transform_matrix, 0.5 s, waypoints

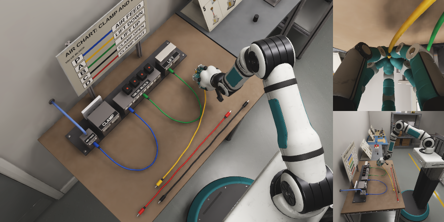R 611 -280 911, 65 -19 -73, 74 40 55, 6, tips 0 -12 146, 14 -1 146, 6 8 144, -5 8 144, -8 -3 144. Base. Camera 240 367 2264, 25 -28 -93, -75 -66 0
matrix: -0.191 0.735 0.650 0.611 0.895 0.402 -0.192 -0.280 -0.402 0.546 -0.735 0.911; gripper: 0.006; thumb: 0.000 -0.012 0.146; index: 0.014 -0.001 0.146; middle: 0.006 0.008 0.144; ring: -0.005 0.008 0.144; little: -0.008 -0.003 0.144
base: 0.000 0.000 0.000

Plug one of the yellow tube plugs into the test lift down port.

matrix: -0.468 0.573 0.673 0.666 0.791 0.611 0.030 -0.268 -0.394 0.546 -0.739 0.910; gripper: 0.000; thumb: 0.000 -0.005 0.142; index: 0.002 -0.001 0.140; middle: 0.002 0.003 0.140; ring: -0.001 0.001 0.140; little: -0.001 0.000 0.140
